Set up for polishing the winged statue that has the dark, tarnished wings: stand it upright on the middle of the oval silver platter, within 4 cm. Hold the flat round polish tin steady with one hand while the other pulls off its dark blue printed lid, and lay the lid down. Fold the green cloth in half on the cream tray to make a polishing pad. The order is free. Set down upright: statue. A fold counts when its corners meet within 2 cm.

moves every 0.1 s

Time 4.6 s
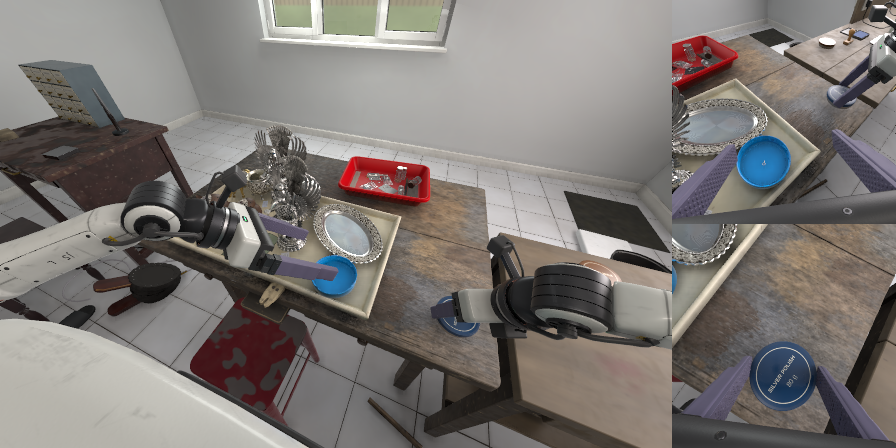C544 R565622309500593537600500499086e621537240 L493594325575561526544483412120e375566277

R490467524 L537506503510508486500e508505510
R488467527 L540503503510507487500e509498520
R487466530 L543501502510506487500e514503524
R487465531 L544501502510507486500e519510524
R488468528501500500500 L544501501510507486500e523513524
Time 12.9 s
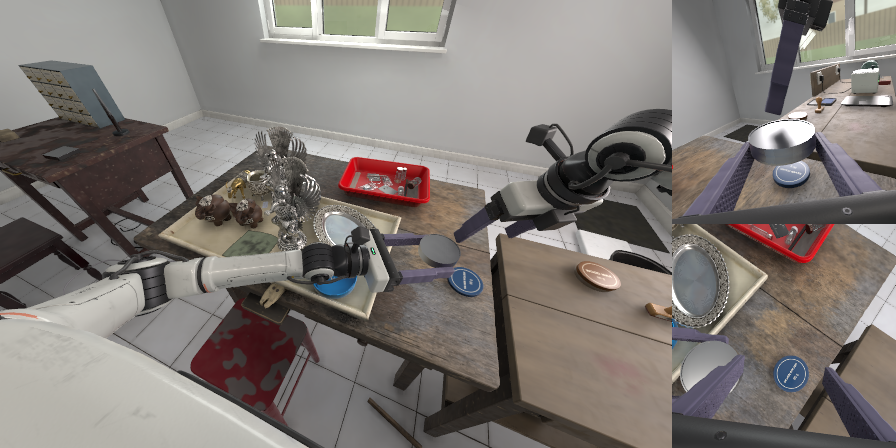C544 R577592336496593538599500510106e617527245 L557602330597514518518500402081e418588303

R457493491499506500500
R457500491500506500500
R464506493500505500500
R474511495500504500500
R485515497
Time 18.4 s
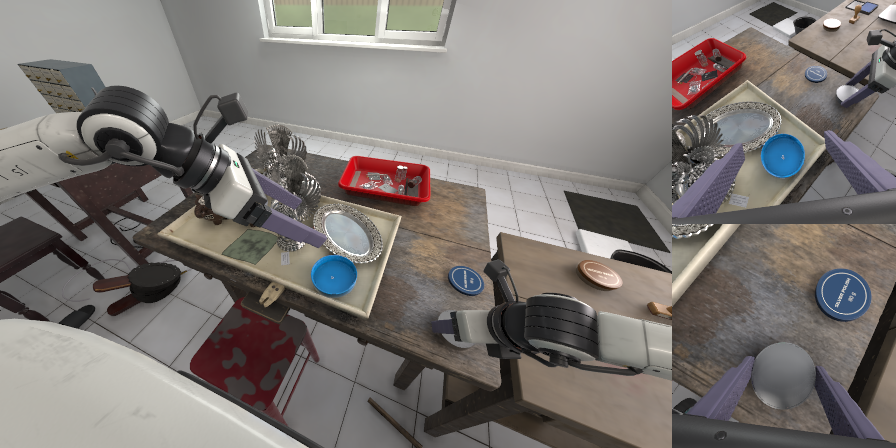C544 R567635304500593537600500499080e622542238 L485575329558577527546496411108e376541289

R500502500 L461484503494493514500
L463491509496491512520
L467502515498490508500
L470513522501488502500
L472524528504487497500
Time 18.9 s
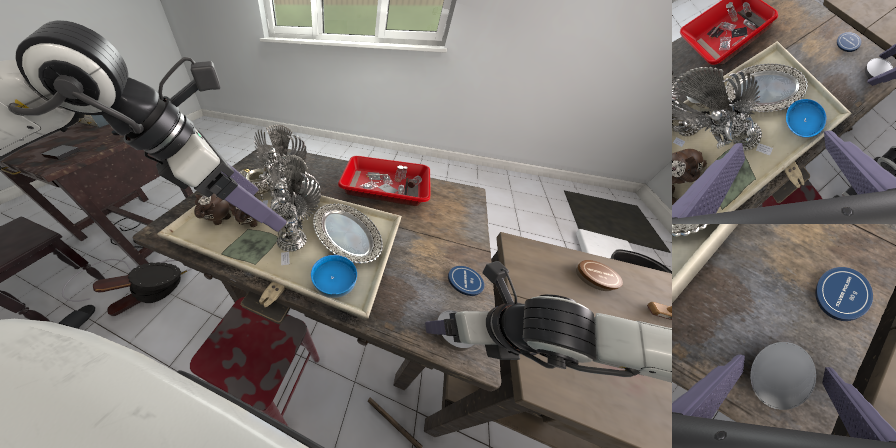C544 R567635304500593538600500499106e622542238 L466573335539587531561500421108e374538285

L475531531506486494500
L477532531507486493500
R500497500 L480529528507487494500
R500491500 L483524523506489495500
R502482499 L489516516504493496500
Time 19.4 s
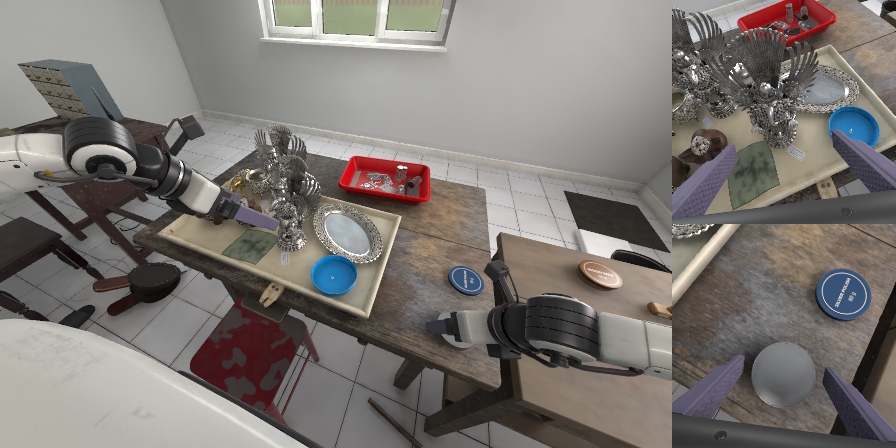C544 R567634304500593538600500499106e622541238 L455588350539579548578500437128e369531272

R504472495499501500500 L495507507
R506465489498502500500 L499501501501499500500
R511461483496503500500
R515460477495503500500
R518462472495504500500e509479468
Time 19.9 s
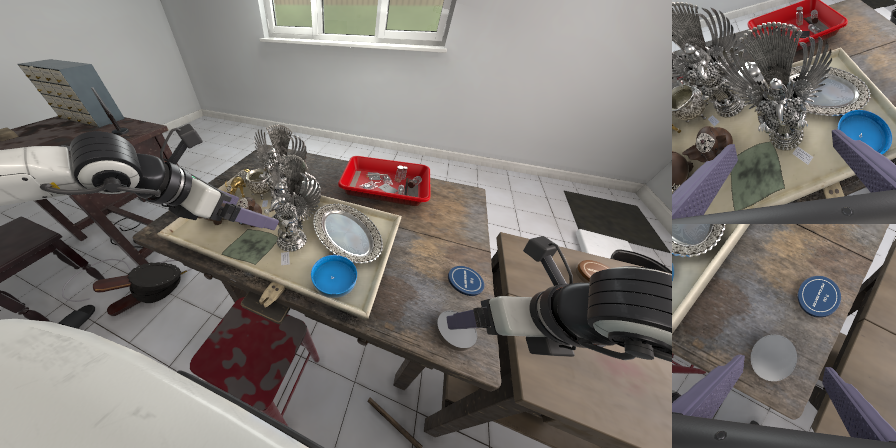C544 R572614297502594533600500495106e626531228 L453591352538576552580500440128e368531271

R519466471495505500500e507482468
R517470474495505500500
R513477479495504500500
R509484486
R505492492498501500500
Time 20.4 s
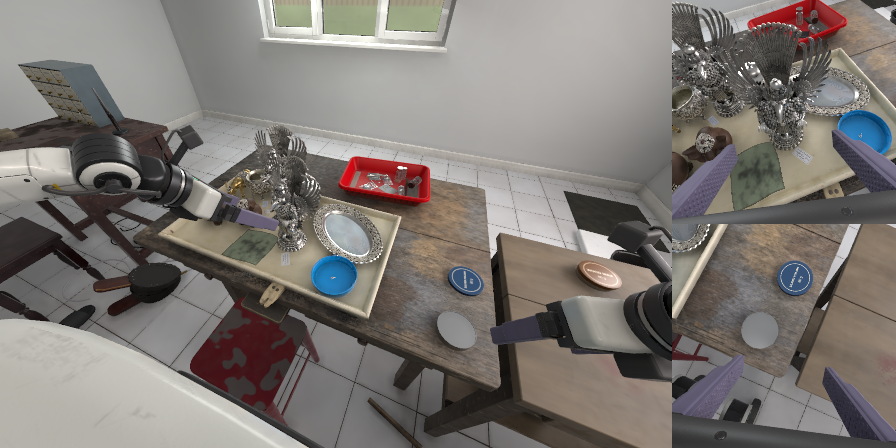C544 R579600284503596527599500488106e629526213 L453592352538576552580500440128e368531271

R502497497
hold
hold
hold
L502503504
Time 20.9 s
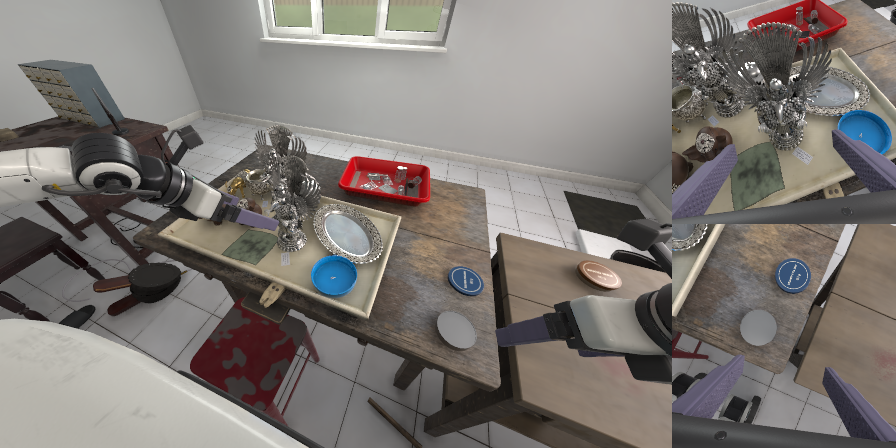C544 R580599284503597526599500487106e629525212 L453592352538576552580500440128e368531271

L506508508
L510514514
L513518519
L515521522
L515522522
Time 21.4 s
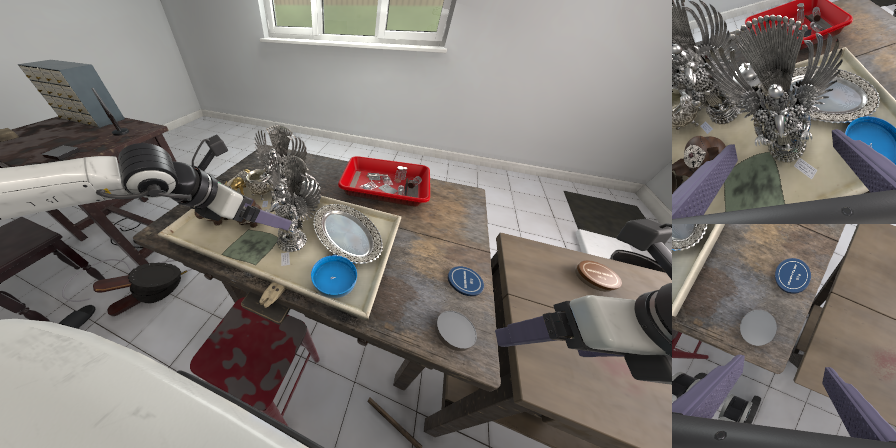C544 R580599284504597526599500487106e629525212 L459600361539577552580500440128e372539282

L514520519
L511518516
L508515513
L507514510
L506512508
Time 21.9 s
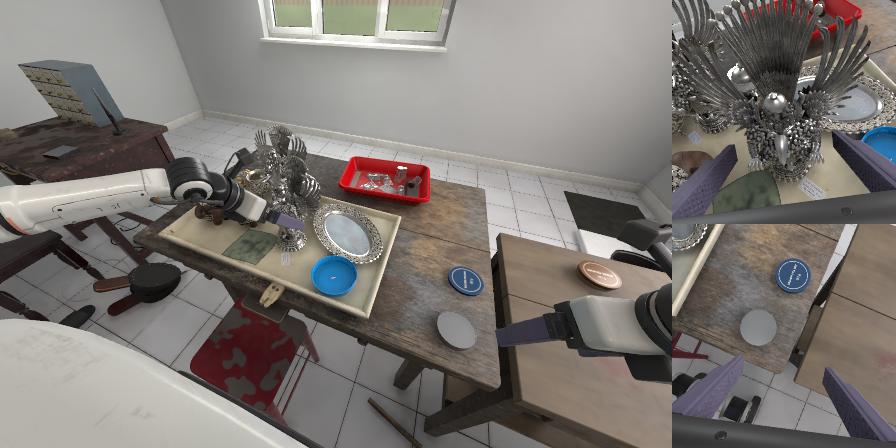C544 R580599284504597526599500487106e629525212 L465609369539577552580500440128e378548291

L505511506
L504508505e505503506
L502505504e504500505
hold
L501500500
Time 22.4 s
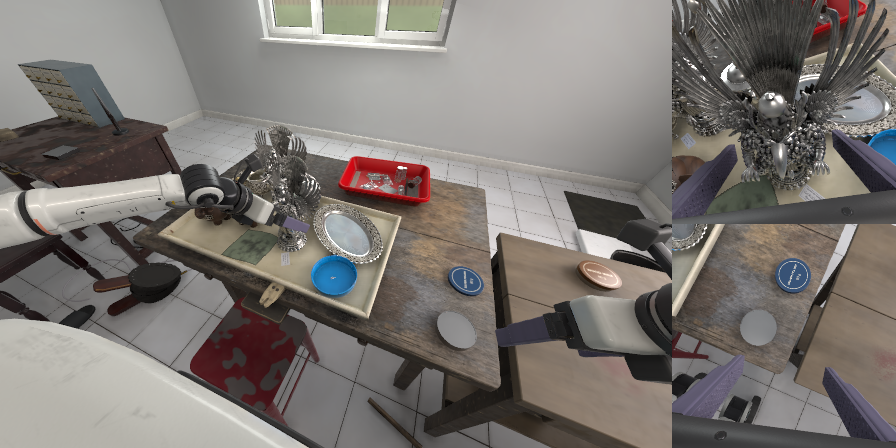C544 R580599284504597526599500487106e629525212 L467613372538576552580500440128e380550294

hold
L500500500500500500460
L500500500500500500460
L500500500500500500460
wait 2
L500500500500500500460
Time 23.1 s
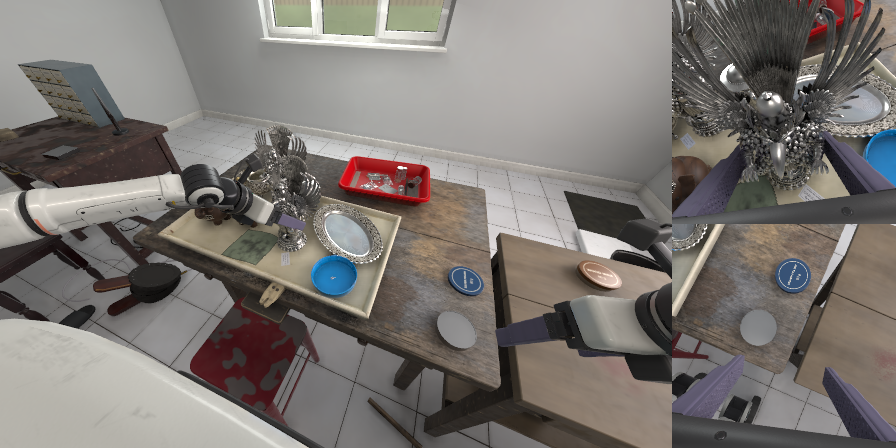C544 R580599284504597526599500487106e629525212 L467613372538577552580500440096e380550294

L500500500500500500490
L500500500500500500490
L500498500500500500490
L501496501
L502491501
L504484501
L505478501
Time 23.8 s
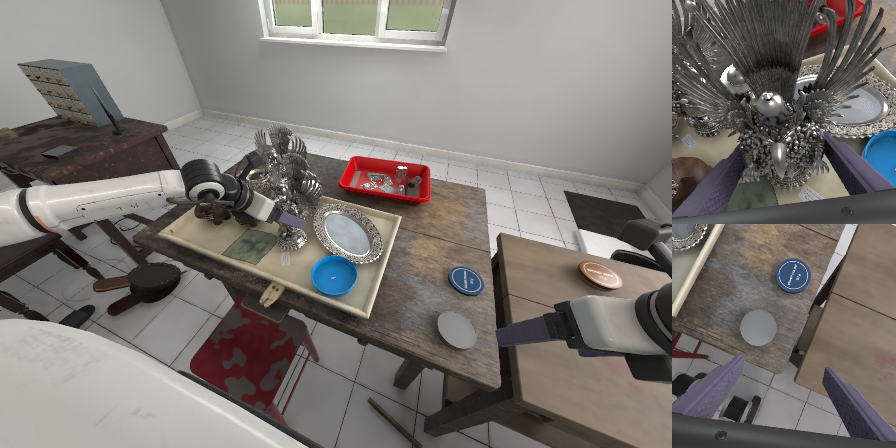C544 R580599284504597525599500487106e629525212 L467611372538577551580500440096e381550294

L504476500501500499500
L503479501
L502485501
L502490500
hold
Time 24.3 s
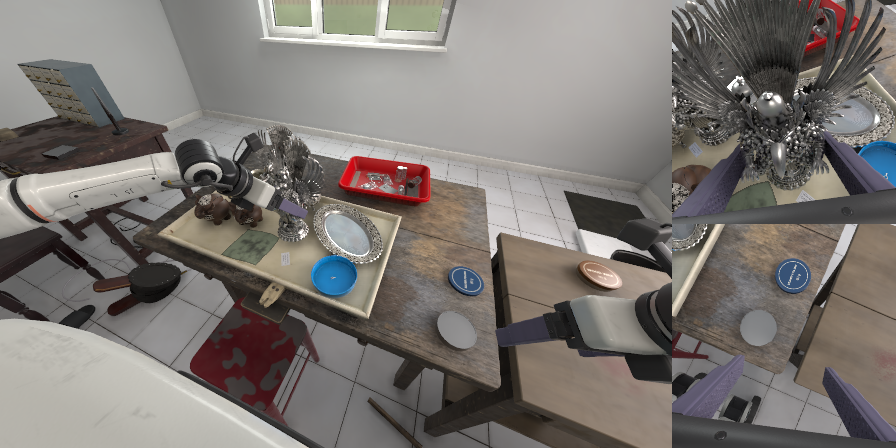C544 R580599284504597526599500487106e629525212 L469603372538577551580500440096e381549295

hold
hold
L505498501
L511497502
L519497504501500499500
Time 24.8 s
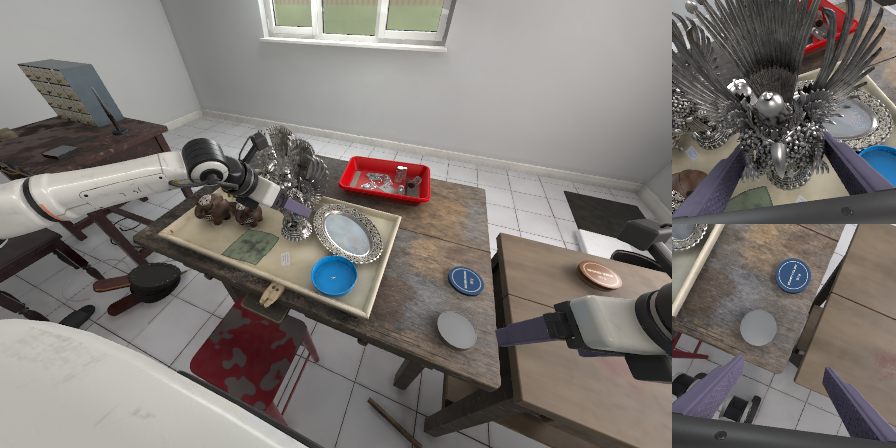C544 R580599284504597526599500487106e629525212 L472603373538577551580500440096e383550297

L526497505
L533497506
L537497508
L539497508
L538497507
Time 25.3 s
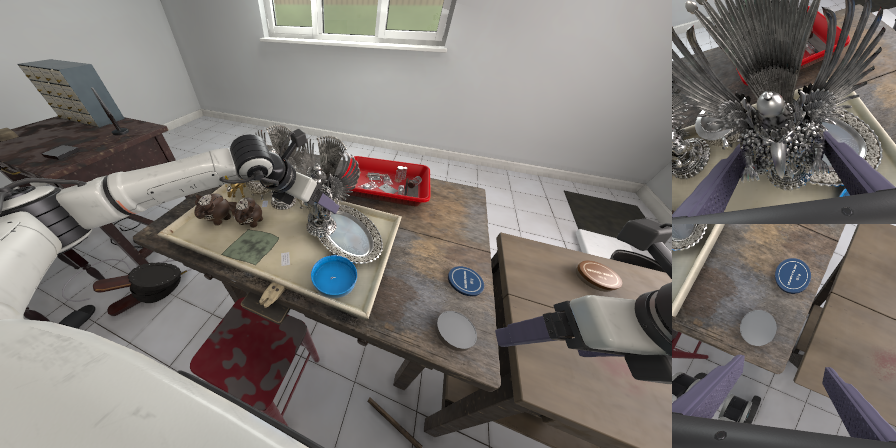C544 R580599284504597525599500487106e629525212 L492603377538577551580500440096e397557308

L536498507
L533501507
L527506505
L521510503
L514511502
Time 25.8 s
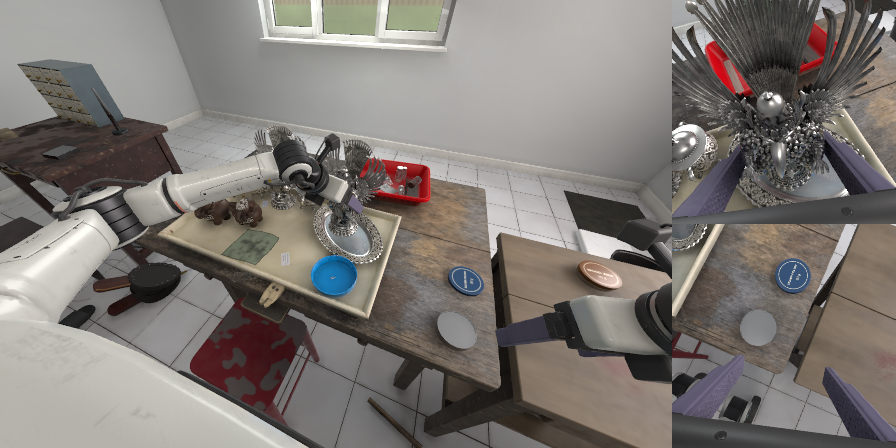C544 R580599284504597526599500487106e629525212 L507607381538577551580500440096e412562316

L508512501
L504510500
L502506499
L500501499
L500502499500500500532
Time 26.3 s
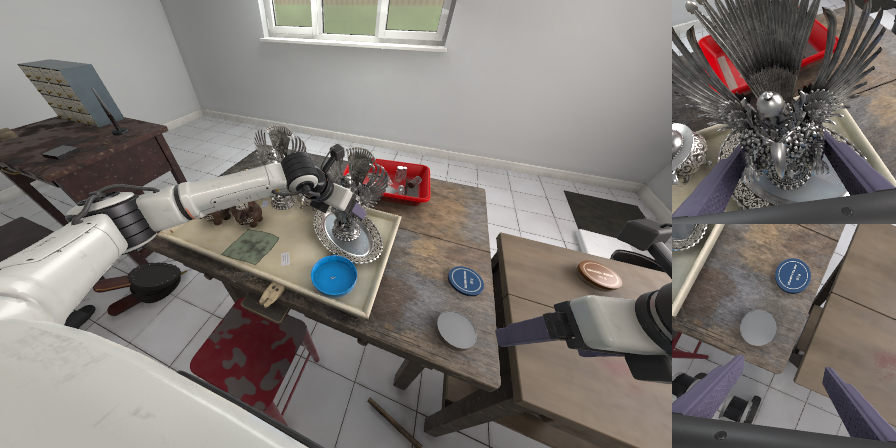C544 R580599284504597526599500487106e629525212 L509613381538577551580500440096e414564316

hold
hold
hold
L499500499
hold
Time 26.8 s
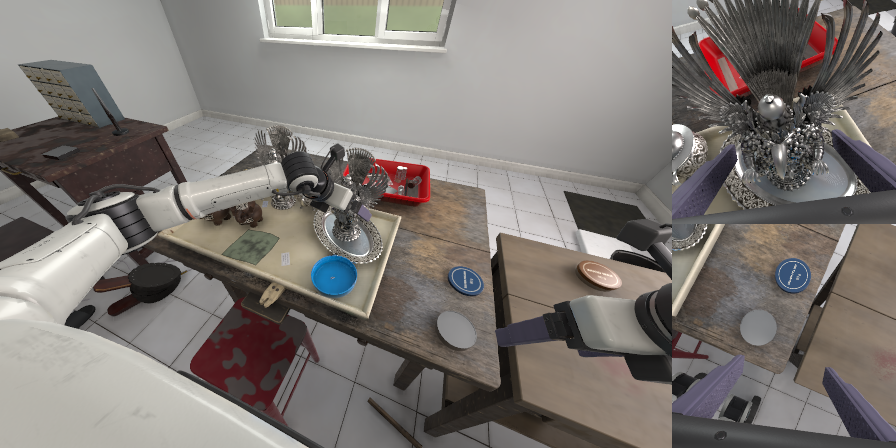C544 R580599284504597526599500487106e629525212 L509612381539576552580500440128e414564316

hold
L498500498
L496497495
L493492491
L490488487
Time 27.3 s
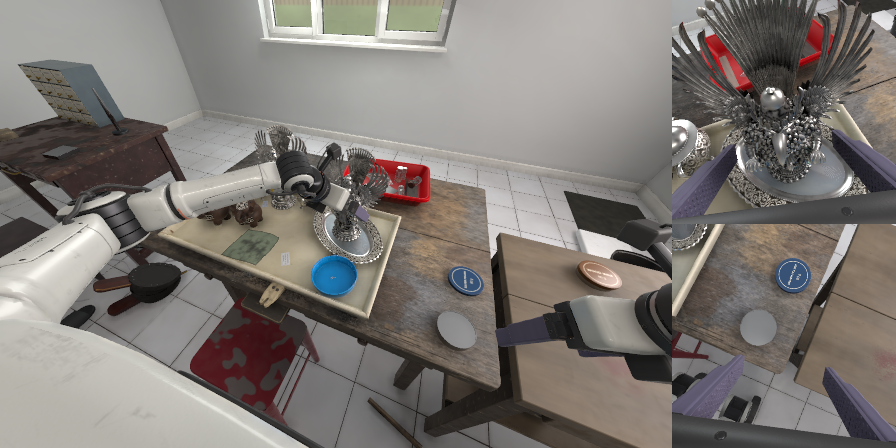C544 R580599284503597526599500487106e629525212 L507610378539576552580500440128e412564315

L486483481
L481479477499499501500
L473477476497498502500
L466478476494498504500
L459481478491497506500
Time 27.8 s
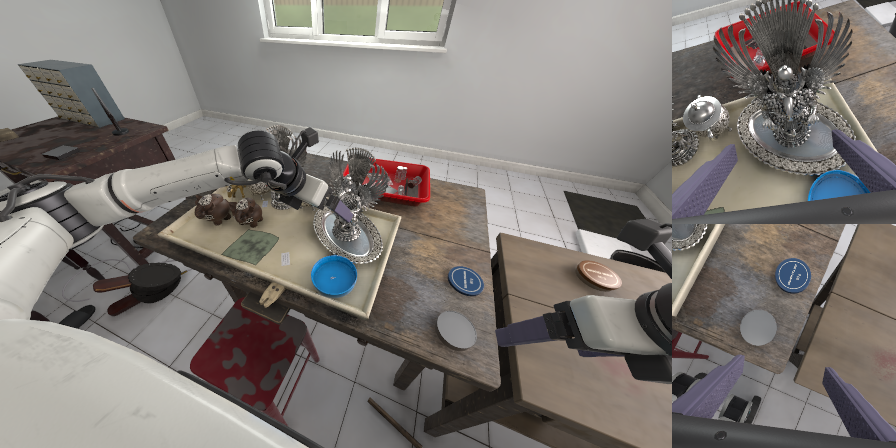C544 R580599284503597526599500487106e629525212 L492599366534581548582500443128e400557311

L454485482488495507472
L451493489487494508500
L450500496486495509500
L451511503486495508500
L453518508487496507500
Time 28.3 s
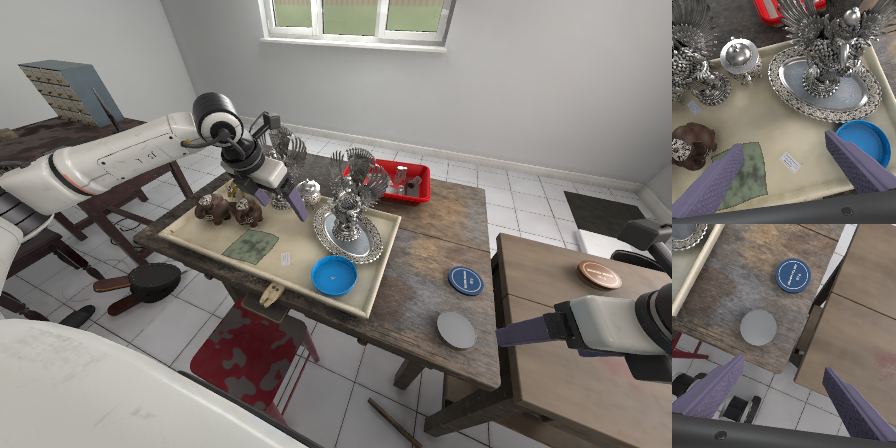C544 R580599284503597526599500487106e629525212 L465599363517594529587499451100e391549305

L453524512487496508500
L454526514487496508500
L458525513488497506500
L463522511490497505500
L471517509493497505500
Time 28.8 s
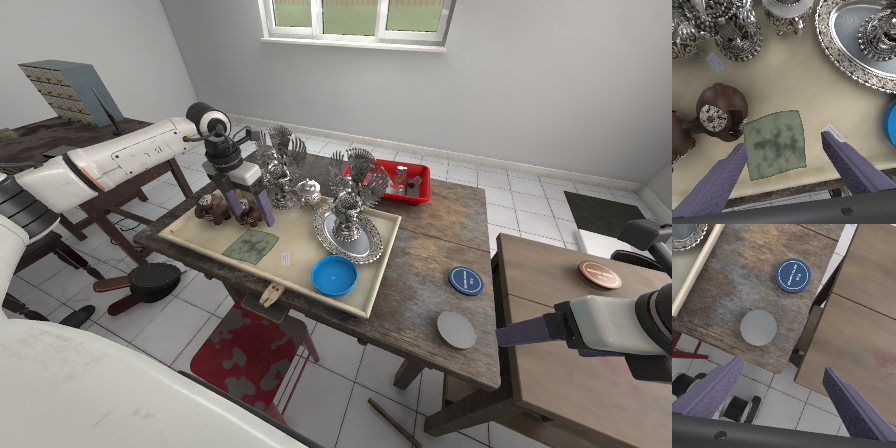C544 R580599284504597526599500487106e629525212 L443612370505600508590499457100e392551306

L480511506495498504500
L490505503
L497502501500500501500
hold
hold
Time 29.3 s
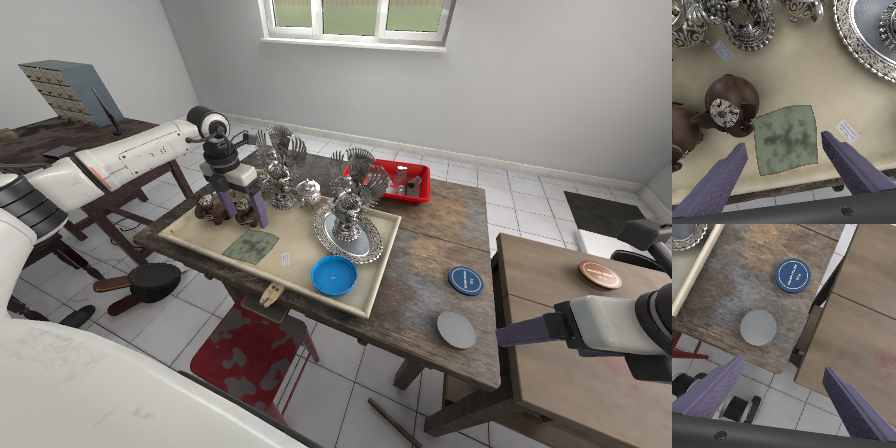C544 R580599284504597526599500487106e629525212 L439614371502600505591500458100e393551307

L497503500500500500460
L492508500499499501460
L487514500499498501460
L483520499499498501500
L479524499498498501460
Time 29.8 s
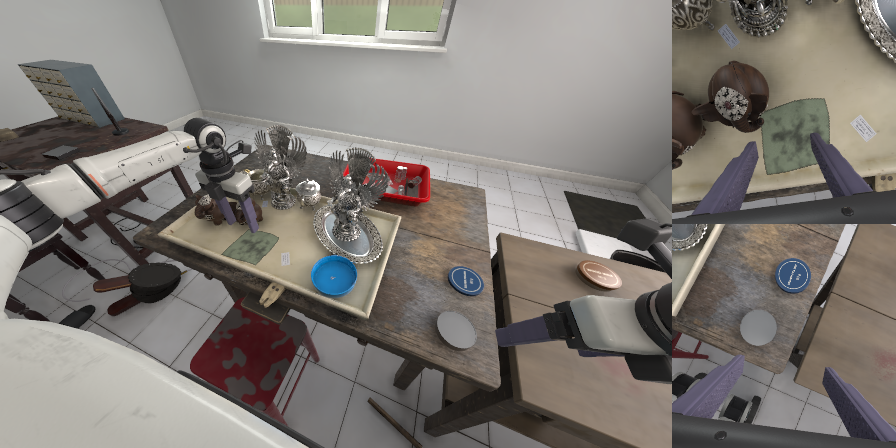C544 R580599284503597526599500487106e629525212 L432621371501600502592500460060e392552305

L479527499498498501460
L483526499498498500474
L488523499499498500500
L494519500
L498515500
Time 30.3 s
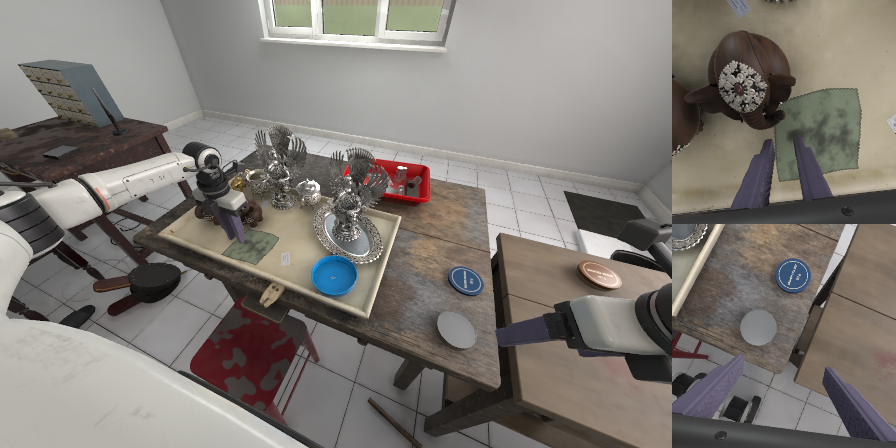C544 R580599284503597526599500487106e629525212 L425634370500600500593500463026e391556304

L500511500
L500507500500500500491
L501503500
L501502499500500500491
L502502499
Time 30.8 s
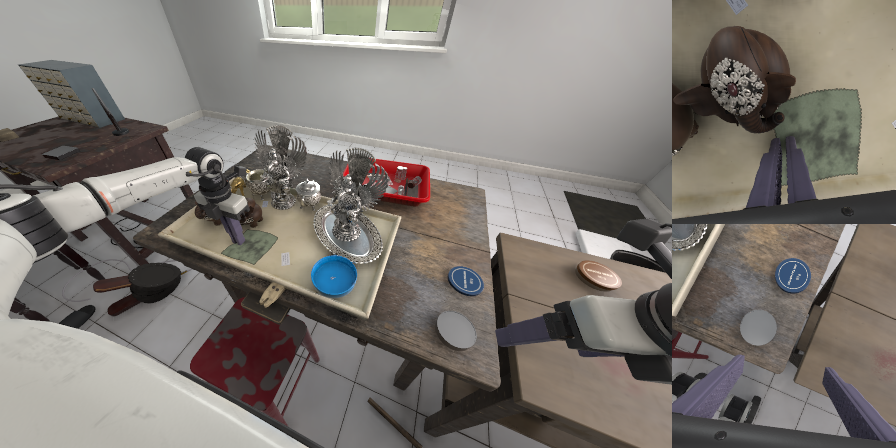C544 R580599284503597526599500487106e629525212 L425636370500600500593500463007e391557304

L503502498500500501495
L505502498
L505502498
L505502498
L504502498
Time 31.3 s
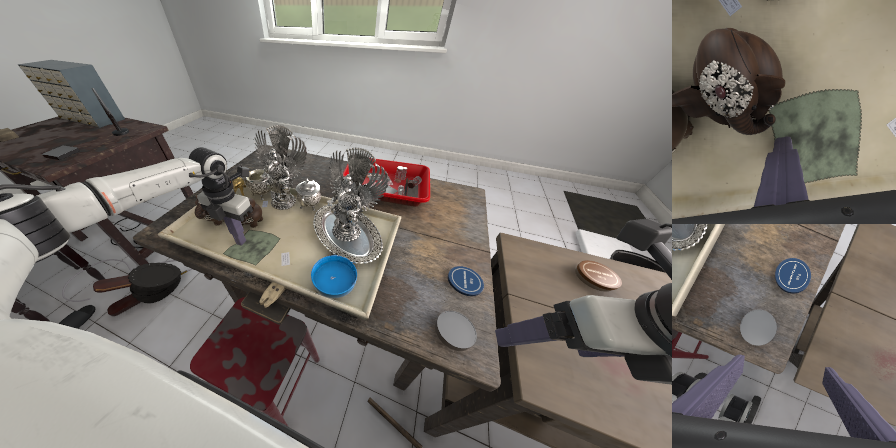C544 R580599284504597526599500487106e629525212 L428636370500600500593501463000e392557304

L503502498
L502502498
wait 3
L500501499
L500499499
L500496500500500501500
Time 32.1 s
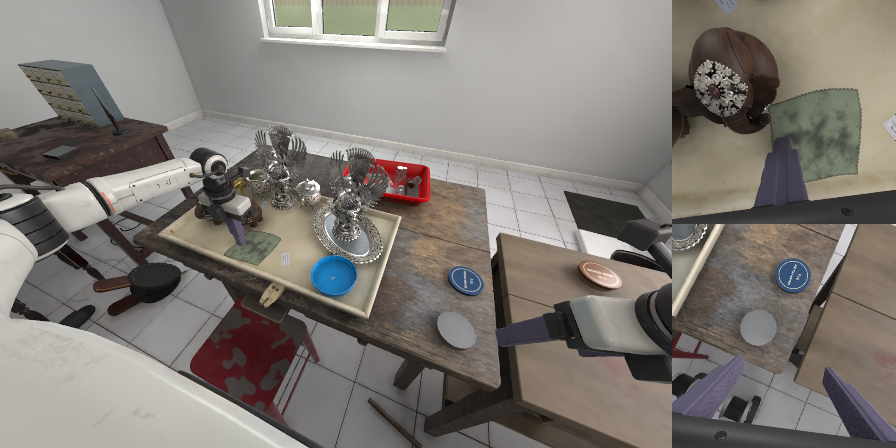C544 R580599284504597526599500487106e629525212 L428636369499600500593501463000e392557304

L501492500502500503500
L501488500503500505500
L500487500503500507500
L500488500503500508500
L500490500503500507500
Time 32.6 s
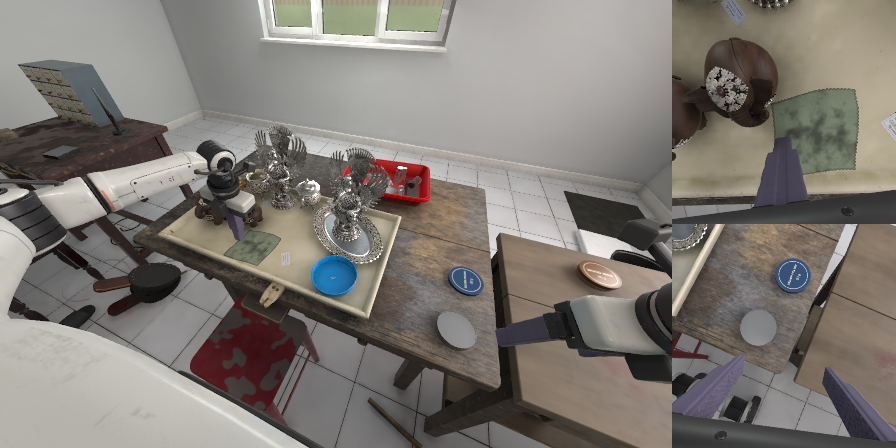C544 R580599284504597526599500487106e629525212 L428630369488599506592513463000e392555305

L500492500503500505500
hold
hold
hold
hold
L500500500499500499526
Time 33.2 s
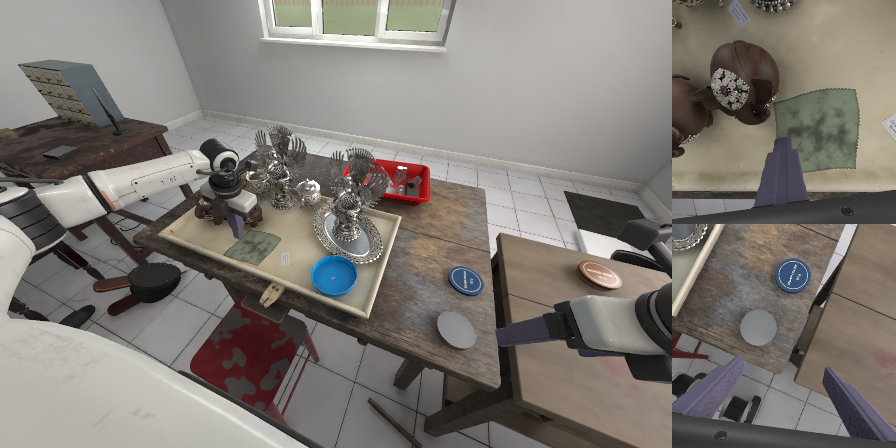C544 R580599284504597526599500487106e629525212 L428628369485599508591517463000e392555305

L500501500499500498500
L499502501498501496500
L498503501497501495500
L498503501497500494500
L498504501497500493500
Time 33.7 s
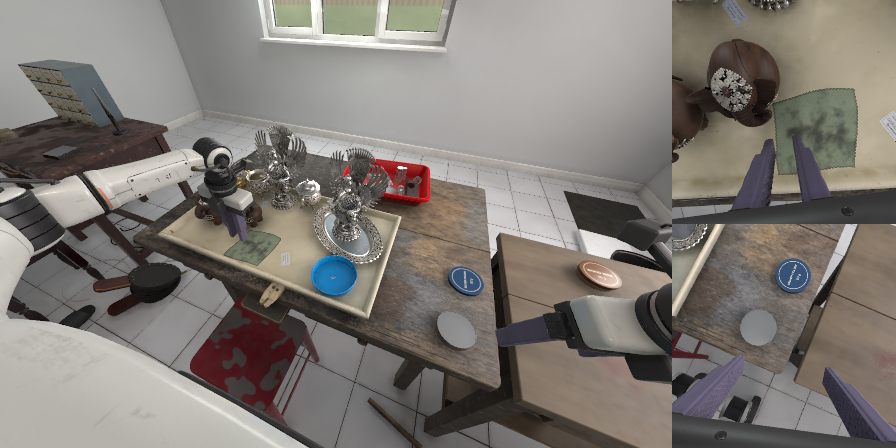C544 R580599284503597526599500487106e629525212 L428629369492600504592508462026e391555305

L497506501497501494500
L498508501498501495500
L500509500
L499510500
L500510500500500500500
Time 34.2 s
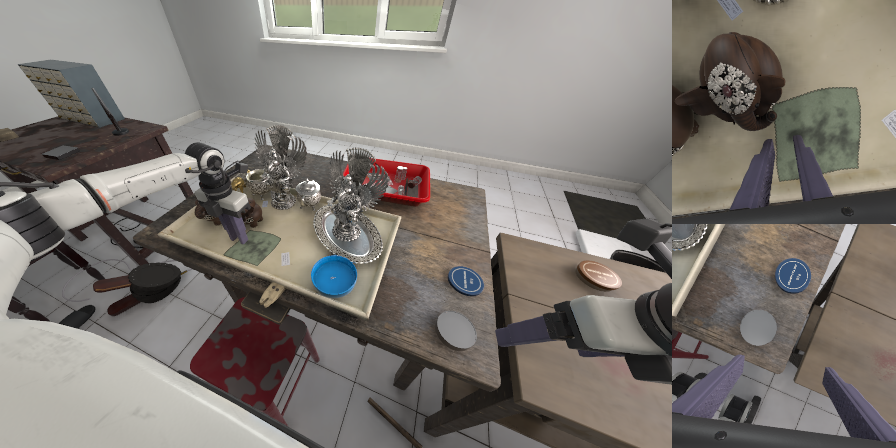C544 R580599284503597526599500487106e629525212 L427634370500600500592500461026e391556304

L500508500
L500506500
L500504500
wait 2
L501503500500500500490
L501502499500500500490
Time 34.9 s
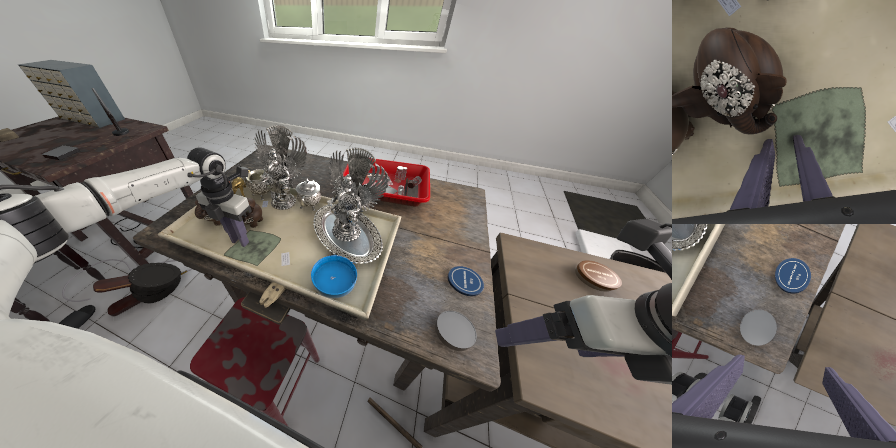C544 R580599284504597526599500487106e629525212 L427636370500600500592500461026e392557304

L502502499500500500490
L503502498
L504502498500500500492
L504502498500500500492
L504502498499500501495
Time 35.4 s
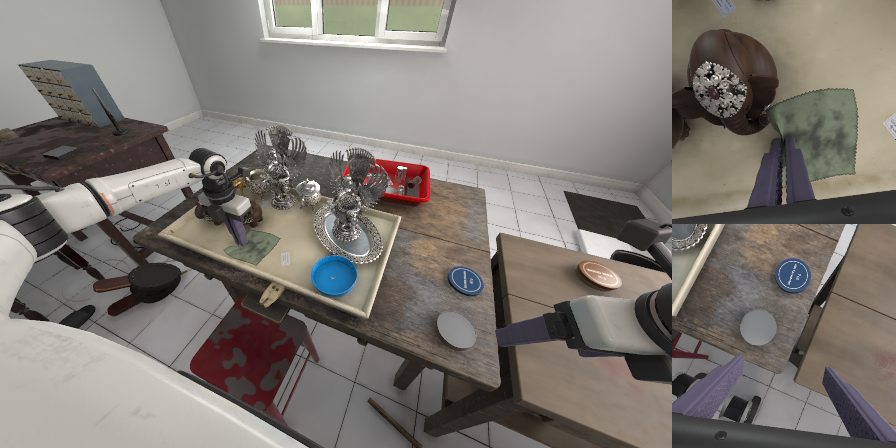C544 R580599284503597526599500487106e629525212 L428636369500600501592500461006e391557304

L504502498
L503502498500500500500
L502502498
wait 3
L500501499
L500500499
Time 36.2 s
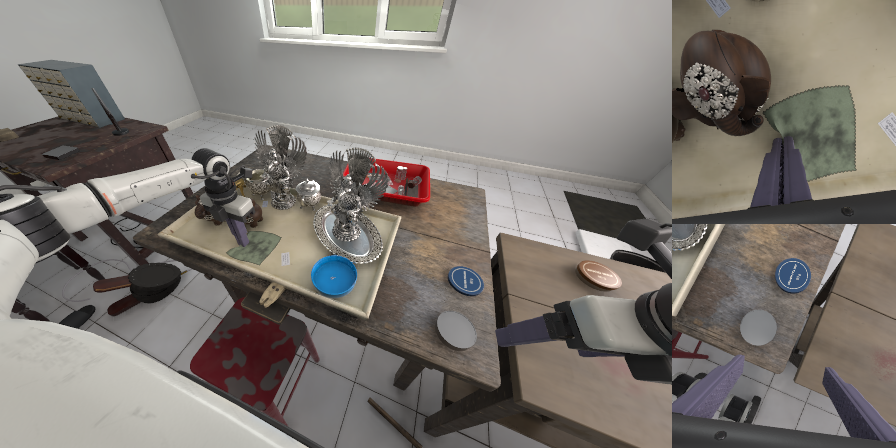C544 R580599284504597526599500487106e629525212 L430636368500600500592500461002e392557304

L500497500500500501500
L500493500501500502500
L501490500502500504500
L500488500503500507500
L500486500505500510500
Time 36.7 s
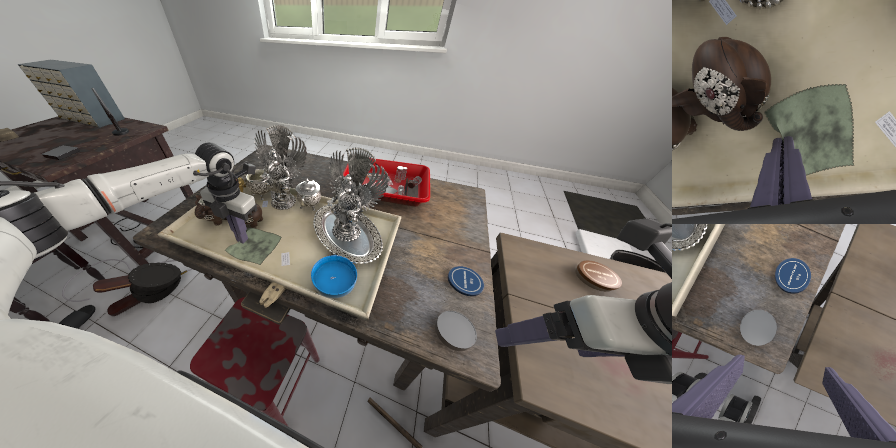C544 R580599284504597526599500487106e629525212 L430631368492600504592509461002e392556305

L500485499506500513500
L500486499508500515500e505495506
L501487500508500515500
L501487500509500515500
L500488499509501516500
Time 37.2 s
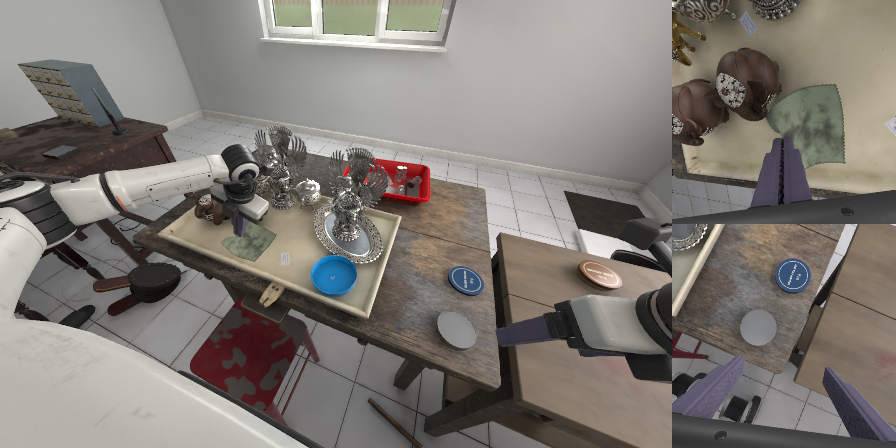C544 R580599284504597526599500487106e629525212 L430623368465591520585540465002e395554308

L500488499509501516500
L501487500509500516500
L501488499508500516500
L501488499508500516500e518498512
L501489499509500517500e520492514
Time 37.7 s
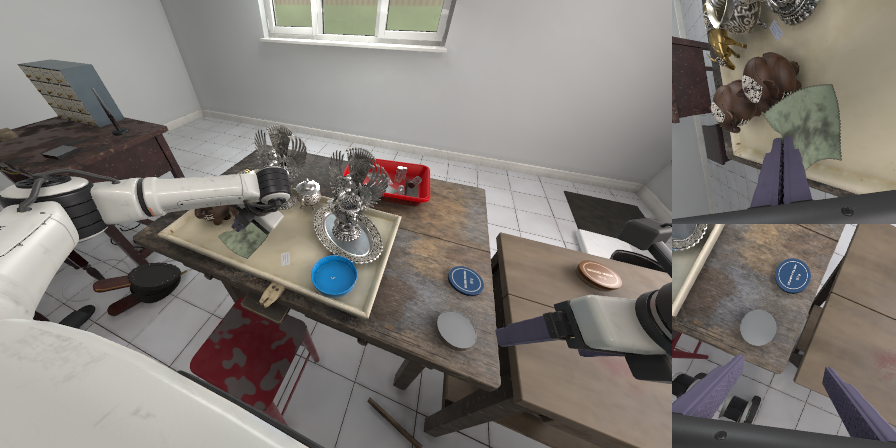C544 R580599284504597526599500487106e629525212 L430617368439572535567569474002e403555313

L502489499509500517500e523490515
L502490499508500516500e524491514
L501491499507500516500e527488514
L501491499507500516500e534480516
L502490499508500516500e541475516
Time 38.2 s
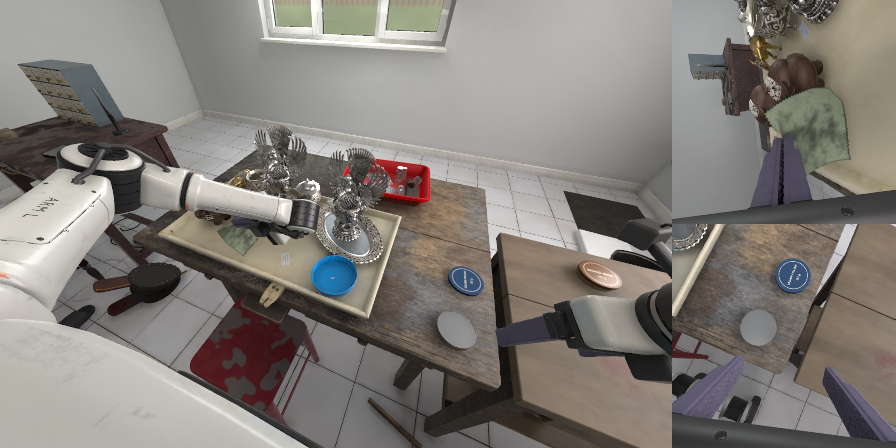C544 R580599284504597526599500487106e629525212 L431611367421543544542590487002e418548321

L502490499508499516500e544478513
L502491498507499515500e547484510
Re500500499 L503495498506500513500e540491504
L504498497505500509500e531498502
L506505496502500504500e522505501
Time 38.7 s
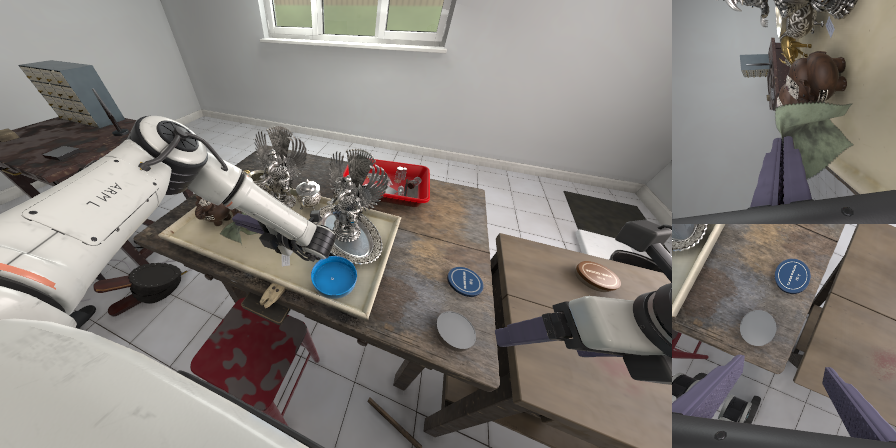C544 R580600284504597526599500487106e629526212 L433609366414517548519598499002e440542326

L508511496499500500500
L511511495497500496500
L512511494496500491500
L513513493494500487500
L513511494492500486500
